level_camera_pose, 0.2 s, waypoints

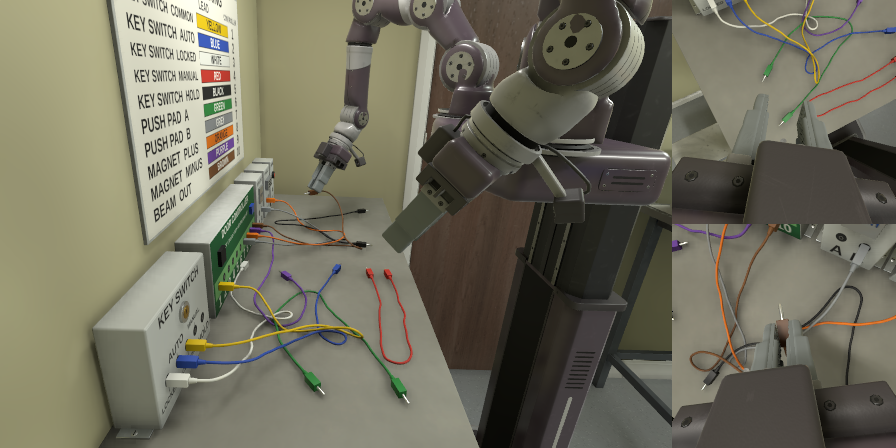R -45 287 1024, -45 81 -37, -60 3 80, 11. L 85 158 396, -47 82 34, 57 -2 82, 31. Base. Camera 419, 1 36 93, 100 -4 0
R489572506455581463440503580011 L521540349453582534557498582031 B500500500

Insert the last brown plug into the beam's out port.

R486571520450581471454502588000
